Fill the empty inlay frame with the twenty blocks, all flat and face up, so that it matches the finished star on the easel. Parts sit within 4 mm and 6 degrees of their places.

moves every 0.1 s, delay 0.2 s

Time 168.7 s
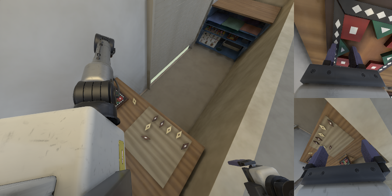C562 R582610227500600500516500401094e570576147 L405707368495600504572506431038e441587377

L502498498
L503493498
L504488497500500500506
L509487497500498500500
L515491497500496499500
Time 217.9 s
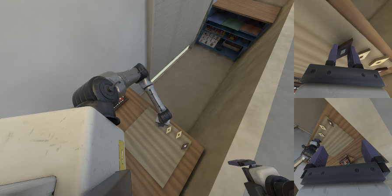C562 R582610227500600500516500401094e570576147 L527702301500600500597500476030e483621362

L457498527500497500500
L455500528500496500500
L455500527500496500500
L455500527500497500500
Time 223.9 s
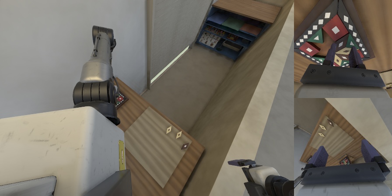C562 R582610227500600500516500401094e570576147 L427701363500600500600500501044e444576379

L545499472500503500500
L546500470500503500500
L546500470500503500500
L546501470499504500500
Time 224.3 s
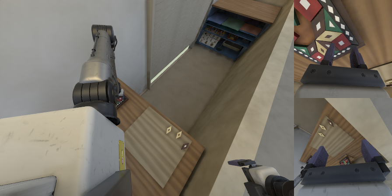C562 R582610227500600500516500401094e570576147 L443700353500600500600500498044e445577379

L546501470499504500500
L546500470500503499500
L546500470500503499500e513525497
L546500470500503500500e517527496
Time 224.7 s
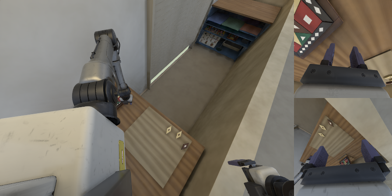C562 R582610227500600500516500401094e570576147 L463700340500600500600500492044e448585379

L547500470500503500500
L546500470500503500500
L546500471500504500500
L546500470500504500500
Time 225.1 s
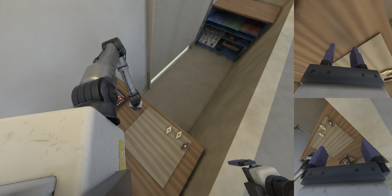C562 R582610227500600500516500401094e570576147 L483700327500600500599500488044e456597376

L546500470500503500500
L546500470500503500500
L546500470500503499500
L546500470500503499500
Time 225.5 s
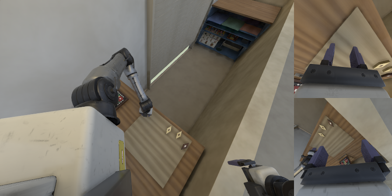C562 R582610227500600500516500401094e570576147 L503700314499600500598500483044e468611371

L546500470500503500500
L547500471500503500500e540520477
L546500471500503500500
L541502473500503500500
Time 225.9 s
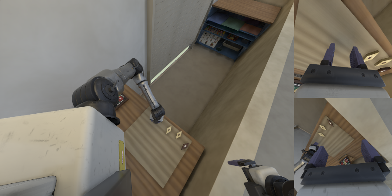C562 R582610227500600500516500401094e570576147 L525700299500600500597500477044e484621362

L535503476500503500500
L528505482
L521506487500501499500
L514505491500501499500
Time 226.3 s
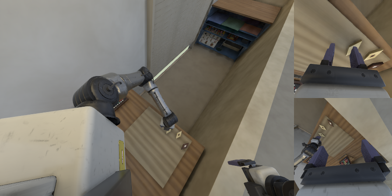C562 R582610227500600500516500401094e570576147 L541702289499600500596501474044e496627351

L508503495
L504502498
hold
hold
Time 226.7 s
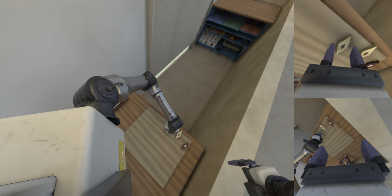C562 R582610227500600500516500401094e570576147 L545703286500600500596500473044e500629348

hold
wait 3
L498507499
L497513499
L497513499
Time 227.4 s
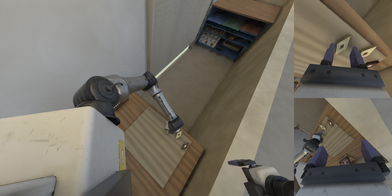C562 R582610227500600500516500401094e570576147 L545704286500600500596500473044e499629348

L499509499
L500506500
L500504500
hold
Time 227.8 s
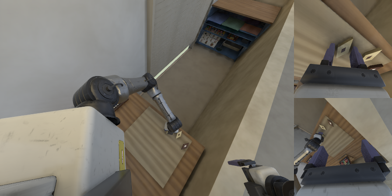C562 R582610227500600500516500401094e570576147 L544709286500600500596500473044e499631346

hold
L500500500500499500460
L500500500500499500460
L500500500500500500460
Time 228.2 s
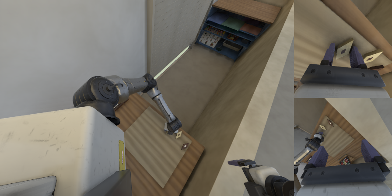C562 R582610227500600500516500401094e570576147 L544709286500600500596500473044e499631346

L500500500500500500460
hold
hold
hold
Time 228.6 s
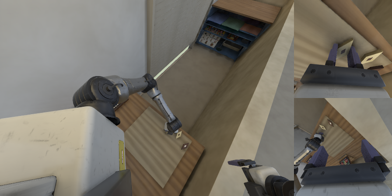C562 R582610227500600500516500401094e570576147 L544709286500600500596500474030e499631346

hold
L500492500
L499485501
L494483504500501500500
L486486507500502501500
L475487512500503501500
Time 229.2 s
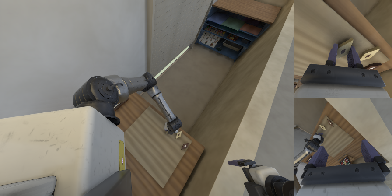C562 R582610227500600500516500401094e570576147 L543704287500600500596500473030e498629349

L467489516500503500500
L460494520500504500500
L455498522500505500500
L453500522500505500500
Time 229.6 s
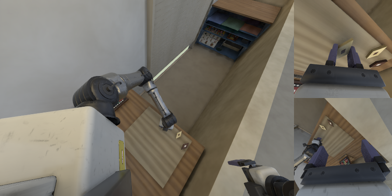C562 R582610227500600500516500401094e570576147 L530700293500600500595500468030e489624358

L453500522500505500500
L453500523500505501500
L453500523500504501500
L453501523500504500500
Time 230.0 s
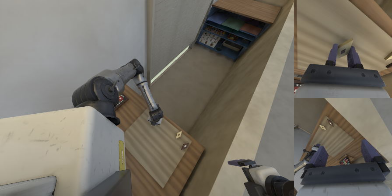C562 R582610227500600500516500401094e570576147 L510700303500600500592500461030e475616367

L453501523500505500500
L453500523500505500500
L453500523500505500500
L453500523500505500500
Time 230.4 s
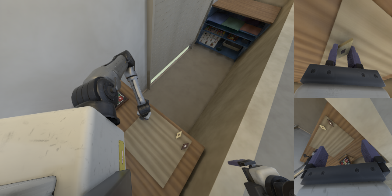C562 R582610227500600500516500401094e570576147 L487700314500600500589500454030e462606373

L453500523500505501500
L453500523500505501500
L453500523500504500500
L452500523500504500500
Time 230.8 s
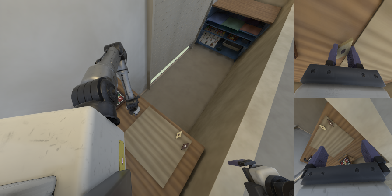C562 R582610227500600500516500401094e570576147 L469700323500600500586500448030e452595377

L452500523500505500500
L453500523500505500500
L453500523500505500500
L454500523500505500500
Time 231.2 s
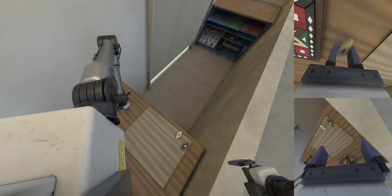C562 R582610227500600500516500401094e570576147 L448700333500600500582500442030e446586378

L453500523500505500500
L453500523500505500500
L454500522500504501500
L458501520500504501500
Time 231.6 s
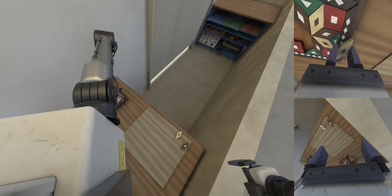C562 R582610227500600500516500401094e570576147 L428700343500600500577500436030e443582378

L464504517500504500500
L471506514500503500500
L478507511501502500500
L486505507
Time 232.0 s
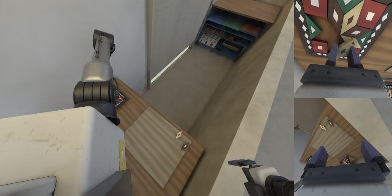C562 R582610227500600500516500401094e570576147 L412701351500600499574500432030e441584378

L492504503500501500500
L496502502
hold
hold
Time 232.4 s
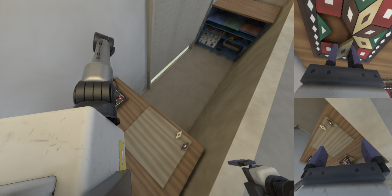C562 R582610227500600500516500401094e570576147 L408703353500600500573500431030e440586377

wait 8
L500503500
L500505500
L500507500
L500506500
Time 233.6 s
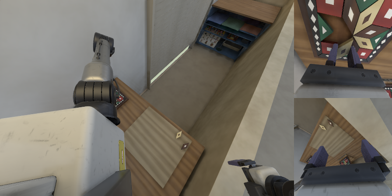C562 R582610227500600500516500401094e570576147 L408704353500600500573500431030e440587377

L500505499
L499503499
L499502499
hold
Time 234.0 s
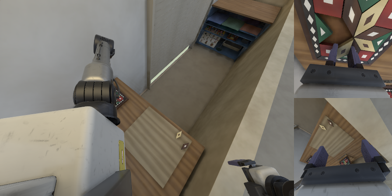C562 R582610227500600500516500401094e570576147 L407706352500600500573500431030e440589376

L500501500
hold
hold
hold
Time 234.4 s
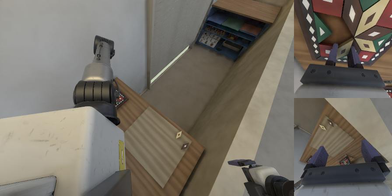C562 R582610227500600500516500401094e570576147 L407707352500600500573500431030e440589376

L500500500500501499515
L500500500500501500508
L500500499500500500500
hold
hold
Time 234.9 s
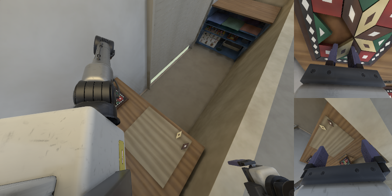C562 R582610227500600500516500401094e570576147 L407707352500600500572500431030e440589376

hold
hold
hold
L500494500
L501488500500500500506
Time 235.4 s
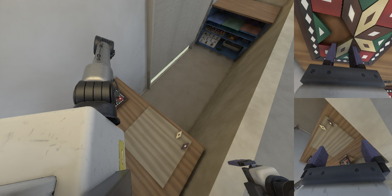C562 R582610227500600500516500401094e570576147 L407707352500600500572500431038e440590376

L506487497
L514490492
L525493486500499500500
L533494481
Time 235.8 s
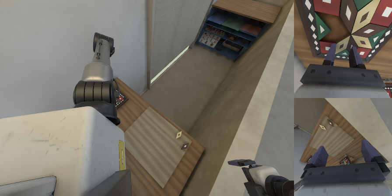C562 R582610227500600500516500401094e570576147 L410702350500600500572500431042e441585377

L540496477500498500500
L544498474
L546500473500499500500
L547501473499498500500
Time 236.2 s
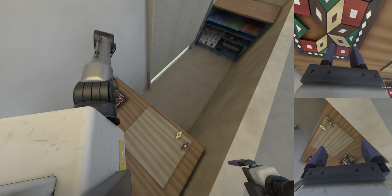C562 R582610227500600500516500401094e570576147 L427700341500600501574501433044e443583378

L547500473
L547500473500499500500e512516499
L547500473500498500500
L548501473
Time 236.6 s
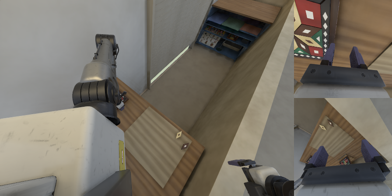C562 R582610227500600500516500401094e570576147 L447700329499600500575500434044e446588378

L545500473500498500500
L546500473
L547500473500498499500
L547500473
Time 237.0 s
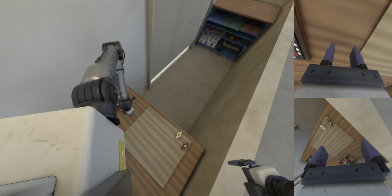C562 R582610227500600500516500401094e570576147 L467700318499600500577500436044e453598376

L547500473500499500500
L547500473500498500500
L547500473
L547500473500498500500
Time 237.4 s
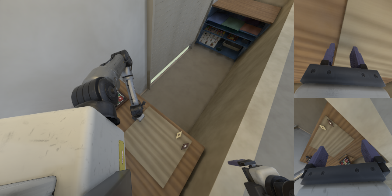C562 R582610227500600500516500401094e570576147 L490700304500600500579500438044e464610371

L547500473
L547500473500499500500e537521480
L547500474500498500500
L547500473
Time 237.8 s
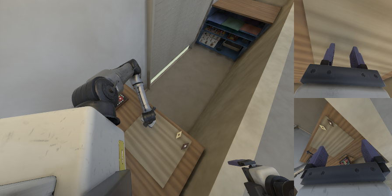C562 R582610227500600500516500401094e570576147 L510700293500600500580500440044e478621363

L546500473500499499500
L547500473500498499500
L546500474
L546500473500498500500
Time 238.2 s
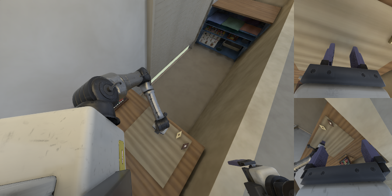C562 R582610227500600500516500401094e570576147 L530700281500600500582500442044e493628352

L547500473
L547499473500499500500
L547499473500498500500
L545500474
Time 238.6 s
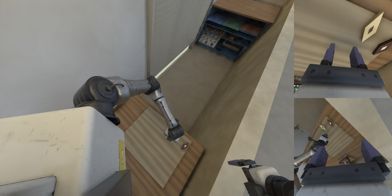C562 R582610227500600500516500401094e570576147 L551700269499600500583501444044e508632338

L541501476500499499500
L536503479500499499500
L528505484
L521506488500499499500
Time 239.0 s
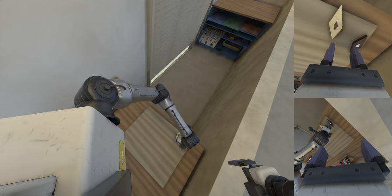C562 R582610227500600500516500401094e570576147 L568701259500600500584500446044e519633324

L514505492
L508503495
L504501498
hold
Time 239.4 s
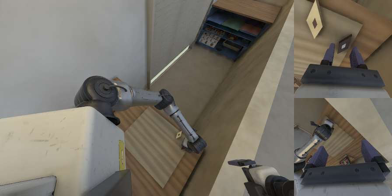C562 R582610227500600500516500401094e570576147 L573703256500600500584500446044e523633317

hold
hold
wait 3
L498508500500499501500
L497514500
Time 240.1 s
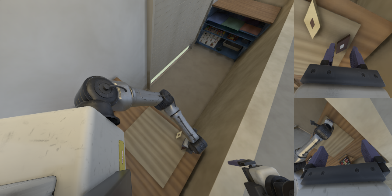C562 R582610227500600500516500401094e570576147 L573703256500600500584500446044e523633316

L497514499
L500509500
L501506501
L500504500
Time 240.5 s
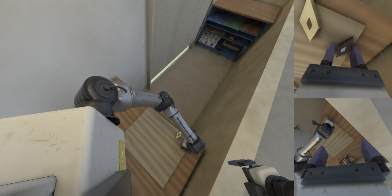C562 R582610227500600500516500401094e570576147 L573709256499600500585501447044e522635314

hold
hold
L500500500500500500460
L500500501500500500460
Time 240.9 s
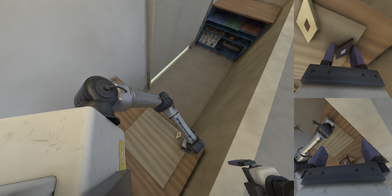C562 R582610227500600500516500401094e570576147 L572709256500600500585500447044e522635314

L500500500500500500460
L500500500
L500500500500500500460
hold
hold
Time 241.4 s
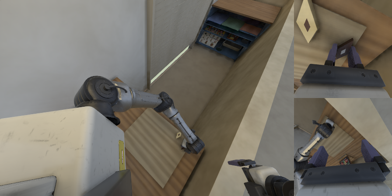C562 R582610227500600500516500401094e570576147 L572709256500600500585500447030e522635314

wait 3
L500493500
L499486501
L494483504500501500500
L486485509500502500500
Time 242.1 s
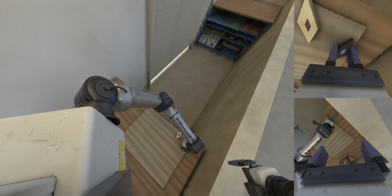C562 R582610227500600500516500401094e570576147 L572706256500600500585500447030e522634315

L476487515500504500500
L468489521500506500500
L461494525500507501500
L455498528500508501500
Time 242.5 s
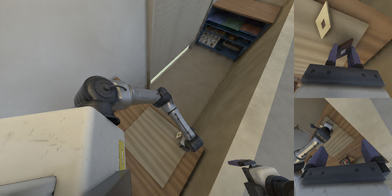C562 R582610227500600500516500401094e570576147 L563700262501600500582500442030e517632327

L453500529500508501500
L453501530500508500500e472490537
L454501529500508500500
L454500529500508501500
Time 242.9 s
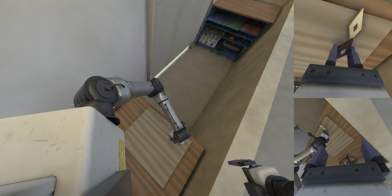C562 R582610227500600500516500401094e570576147 L546700273500600500575500434030e505630343

L453500529500508501500
L454501529500507500500
L454501530500507500500
L454500529500508501500
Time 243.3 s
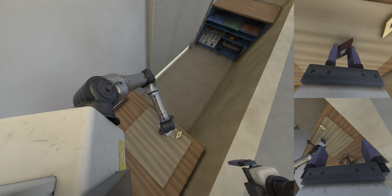C562 R582610227500600500516500401094e570576147 L523700287500600500566500425030e491624357

L453500529500508501500
L454500529500508500500
L454500530500508500500
L453500529500508500500
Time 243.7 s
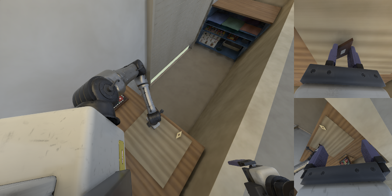C562 R582610227500600500516500401094e570576147 L503700300500600500556500417030e476615367

L454500529500508500500
L454500529500508500500
L454501530500508501500
L454500529500508501500
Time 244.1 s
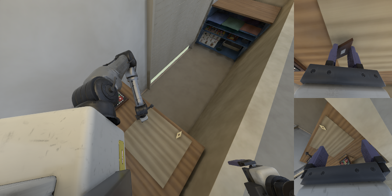C562 R582610227500600500516500401094e570576147 L485700311500600500547500412030e462604374

L454500529500507500500
L454500529500507500500
L454500530500508500500
L454500529500508500500
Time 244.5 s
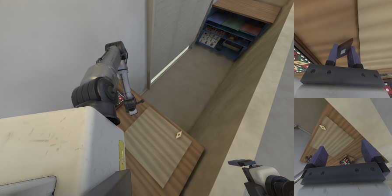C562 R582610227500600500516500401094e570576147 L463700326499600500535500406030e452592378

L453500529500508500500
L453500529500508500500
L454500530500508500500
L454500529500508500500
